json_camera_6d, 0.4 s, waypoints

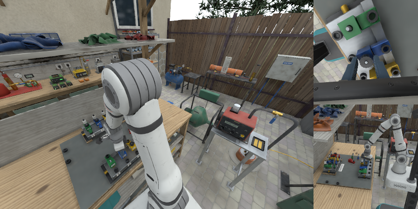R -216 287 648, 0 81 58, -43 -53 73, 35. Base. Camera 728, 0 -81 -58
{"arm": {"position": [-0.216, 0.287, 0.648], "rotation": [-0.905, 0.245, -0.348, -0.425, -0.529, 0.734], "gripper": 0.035}, "base": [0.000, 0.000, 0.000]}

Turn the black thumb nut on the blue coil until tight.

{"arm": {"position": [-0.216, 0.287, 0.647], "rotation": [-0.137, 0.578, -0.804, -0.991, -0.083, 0.109], "gripper": 0.035}, "base": [0.000, 0.000, 0.000]}
